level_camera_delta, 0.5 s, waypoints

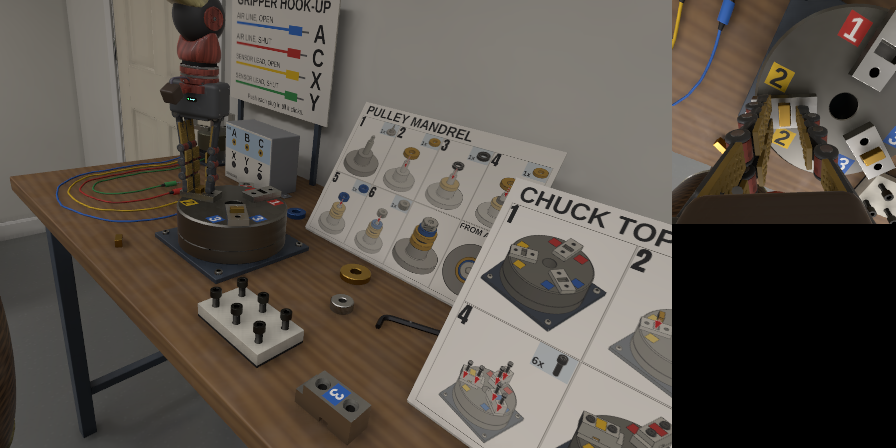R -220 290 788, 0 100 -1, 97 0 -24, 24. Camera 408, 5 41 91, 99 -11 0

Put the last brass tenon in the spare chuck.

R479471490500486500506
